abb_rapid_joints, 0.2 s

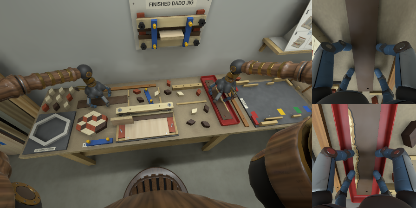R joints 67 90 -122 88 91 -57 -24, 634 -550 -1, 0 0 -100, 70 72 0, 86, tips 0 -52 179, 54 3 179, 3 54 179, -52 -3 178. L joints 48 82 -114 87 83 -65 -93, 712 322 -9, 0 0 -100, 72 70 0, 102, tips 0 61 179, 61 0 179, 0 -61 179, -66 0 180. Torso joints 441. Base. Camera 109 -10 783, 55 -7 -83, -13 -99 0
T_ROB_R: MoveAbsJ [66.8,90.0,-122.5,88.5,90.8,-57.3,-24.2], vmax, fine, tool0;
T_ROB_R: g_MoveTo 85.9;
T_ROB_R: Set_thumb [0.0,-51.7,178.8];
T_ROB_R: Set_index [53.9,3.0,178.7];
T_ROB_R: Set_middle [2.9,53.7,178.9];
T_ROB_R: Set_ring [-52.3,-3.3,178.5];
T_ROB_L: MoveAbsJ [48.1,82.4,-114.5,87.3,82.7,-65.2,-93.2], vmax, fine, tool0;
T_ROB_L: g_MoveTo 102.0;
T_ROB_L: Set_thumb [0.0,60.7,178.7];
T_ROB_L: Set_index [61.1,0.4,178.6];
T_ROB_L: Set_middle [-0.2,-60.9,179.0];
T_ROB_L: Set_ring [-66.1,-0.1,179.6];
Set_torso [441.4];
Set_base [0.0,0.0,0.0];

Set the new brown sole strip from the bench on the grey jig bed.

T_ROB_R: g_MoveTo 71.0;
T_ROB_R: Set_thumb [0.0,-45.5,177.0];
T_ROB_R: Set_index [44.4,0.3,176.0];
T_ROB_R: Set_middle [-0.2,42.9,176.6];
T_ROB_R: Set_ring [-43.6,-0.2,176.1];
T_ROB_L: Set_thumb [0.0,60.6,178.7];
T_ROB_L: Set_index [61.6,-0.1,178.5];
T_ROB_L: Set_middle [-0.2,-61.0,178.8];
T_ROB_L: Set_ring [-61.1,-0.1,178.6];
